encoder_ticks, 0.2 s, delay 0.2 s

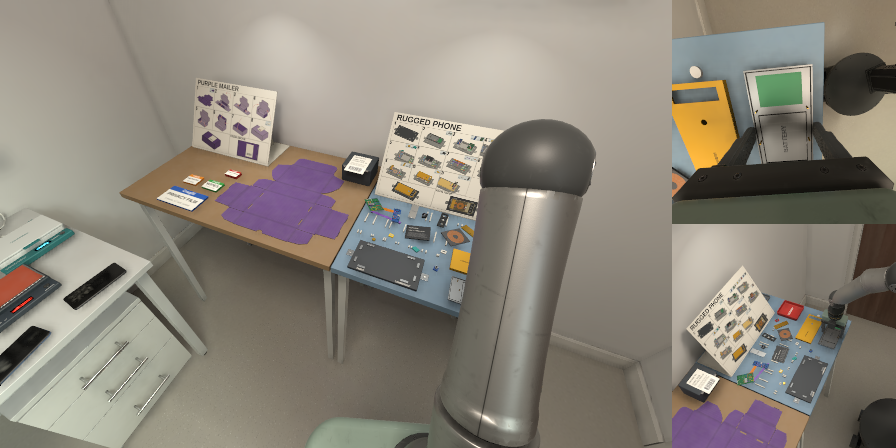R joints 4 35 -29 117 29 35 57, 441 -208 23, 0 0 -100, -94 34 0, 81. Torso joints 526. Base. Camera 14 156 690, 71 5 -70, 7 -100 0
2089,2441,1717,3379,2373,2450,2702,81,526,0,0,2048

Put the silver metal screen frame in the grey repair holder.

2075,2420,1700,3376,2356,2473,2717,72,526,0,0,2048
